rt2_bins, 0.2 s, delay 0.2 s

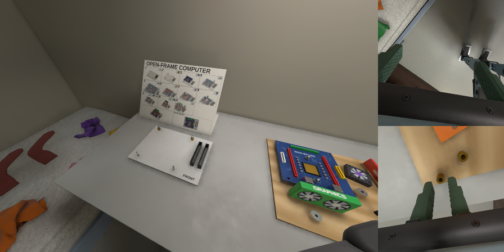R 17 -782 47, 0 0 -100, 84 -54 0, 22. L 358 460 102, -1 0 -100, 0 -100 0, 110. Base. Camera 222 -14 438, 74 -13 -66, -17 -99 0

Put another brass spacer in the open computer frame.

0 128 128 121 128 128 126 203 128 128 128 128 128 128 0 128 128 128
